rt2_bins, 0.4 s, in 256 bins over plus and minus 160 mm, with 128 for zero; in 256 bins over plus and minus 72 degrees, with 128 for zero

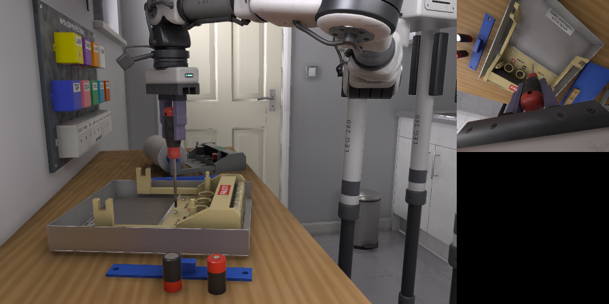R 627 -116 182, -1 0 -100, 25 -97 0, 31. Base. Camera 861 564 278, -45 -87 -19, -89 46 -1

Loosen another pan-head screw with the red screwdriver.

0 129 129 127 127 128 39 207 128 128 128
